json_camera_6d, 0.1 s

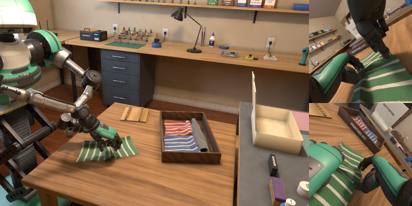R -204 200 1062, -3 91 42, 97 -8 25, 45, tips 15 17 124, 24 77 125, 7 77 125, -10 41 66, -22 39 59. L -230 191 1155, 45 79 43, -86 50 -3, 0, tips 15 -42 122, 24 -56 125, 6 -56 124, -10 -43 56, -22 -41 51. Base. Camera 1425, 4 -91 -42
{"right": {"position": [-0.204, 0.200, 1.062], "rotation": [-0.256, -0.414, 0.874, 0.966, -0.077, 0.246], "gripper": 0.045, "thumb": [0.015, 0.017, 0.124], "index": [0.024, 0.077, 0.125], "middle": [0.007, 0.077, 0.125], "ring": [-0.010, 0.041, 0.066], "little": [-0.022, 0.039, 0.059]}, "left": {"position": [-0.230, 0.191, 1.155], "rotation": [0.237, 0.356, -0.904, -0.863, 0.505, -0.027], "gripper": 0.000, "thumb": [0.015, -0.042, 0.122], "index": [0.024, -0.056, 0.125], "middle": [0.006, -0.056, 0.124], "ring": [-0.010, -0.043, 0.056], "little": [-0.022, -0.041, 0.051]}, "base": [0.000, 0.000, 0.000]}

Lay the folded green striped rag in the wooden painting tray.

{"right": {"position": [-0.204, 0.204, 1.065], "rotation": [-0.247, -0.415, 0.876, 0.968, -0.074, 0.239], "gripper": 0.045, "thumb": [0.015, 0.017, 0.124], "index": [0.024, 0.076, 0.125], "middle": [0.007, 0.077, 0.125], "ring": [-0.010, 0.041, 0.066], "little": [-0.021, 0.040, 0.059]}, "left": {"position": [-0.230, 0.191, 1.155], "rotation": [0.237, 0.356, -0.904, -0.863, 0.505, -0.027], "gripper": 0.000, "thumb": [0.017, -0.054, 0.118], "index": [0.022, -0.048, 0.122], "middle": [0.005, -0.050, 0.121], "ring": [-0.010, -0.044, 0.055], "little": [-0.021, -0.041, 0.051]}, "base": [0.000, 0.000, 0.000]}
